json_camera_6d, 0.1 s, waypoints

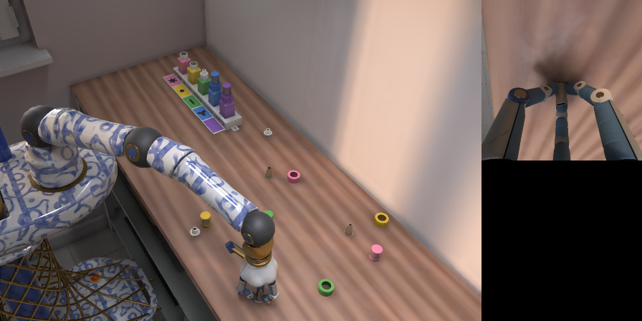R 47 331 1238, 4 74 68, 94 -25 21, 13, tips 0 -15 146, 12 7 146, -13 8 146. Base. Camera 1110, 1 -73 -69
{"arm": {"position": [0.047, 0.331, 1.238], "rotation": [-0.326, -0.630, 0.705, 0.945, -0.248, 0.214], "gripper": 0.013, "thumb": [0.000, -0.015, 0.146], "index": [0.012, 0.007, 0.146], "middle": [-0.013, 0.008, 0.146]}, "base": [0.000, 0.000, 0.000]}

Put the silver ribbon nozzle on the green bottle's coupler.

{"arm": {"position": [0.043, 0.306, 1.238], "rotation": [-0.327, -0.631, 0.703, 0.944, -0.249, 0.216], "gripper": 0.001, "thumb": [0.000, -0.003, 0.140], "index": [-0.003, -0.002, 0.137], "middle": [0.003, -0.001, 0.137]}, "base": [0.000, 0.000, 0.000]}
